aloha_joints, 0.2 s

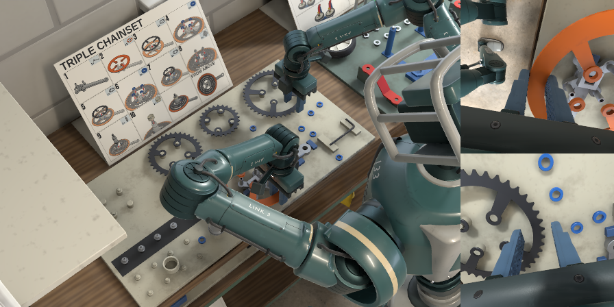R joints 103 31 -119 88 -78 68 -32, 508 -163 56, 0 0 -100, -99 10 0, 36. L joints 112 26 -121 124 -83 62 -5, 337 87 72, 0 1 -100, 100 -10 0, 22. Torso joints 365. Base. Camera -178 693 1347, 43 -39 -81, -71 -70 -4
[1.963, 0.458, -2.120, 2.157, -1.456, 1.088, -0.096, 0.20, 1.791, 0.534, -2.079, 1.538, -1.357, 1.193, -0.556, 0.33, 0.365, 0.000, 0.000, 0.000]

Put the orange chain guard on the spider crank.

[1.961, 0.459, -2.122, 2.158, -1.461, 1.086, -0.092, 0.00, 1.789, 0.533, -2.079, 1.537, -1.358, 1.192, -0.556, 0.33, 0.365, 0.000, 0.000, 0.000]
